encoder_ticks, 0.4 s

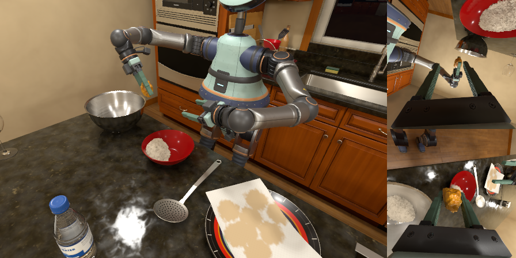R joints 103 37 -93 75 -52 80 -128, 505 -103 202, -8 55 -83, 26 82 51, 40. L joints 72 44 -63 70 146 -83 -55, 489 118 211, -21 -94 -27, 92 -9 -39, 59. Torso joints 386. Camera 1008 558 576, -64 -53 -55, -66 75 4
3217,2463,994,2905,1453,2959,597,40,2866,2544,1328,2850,3705,1107,1419,59,386

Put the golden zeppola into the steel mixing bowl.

3279,2524,930,2890,1286,3022,510,39,2865,2543,1328,2848,3705,1106,1417,59,388
